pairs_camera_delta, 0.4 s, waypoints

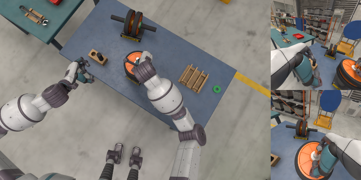R 16 -159 968, -33 12 94, 55 -78 30, 29, tips 25 24 133, 24 93 135, 8 55 91. L -243 -104 891, 58 -7 81, 35 92 -17, 29, tips 24 -24 133, 24 -92 135, 8 -54 93. Camera 1154, -1 -18 -98

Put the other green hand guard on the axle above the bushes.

R: position x=+15 y=-1 z=-5 rotation rx=+0.2 ry=+0.0 rz=+0.0 grip=+3 thumb thumb_x=-1 thumb_y=-2 thumb_z=+4 index index_x=-1 index_y=+3 index_z=+5 middle middle_x=+0 middle_y=+0 middle_z=+1 | L: position x=+0 y=+0 z=+1 rotation rx=-0.1 ry=+0.1 rz=+0.3 grip=+1 thumb thumb_x=+0 thumb_y=+0 thumb_z=+1 index index_x=+0 index_y=+0 index_z=+0 middle middle_x=+0 middle_y=+0 middle_z=+0
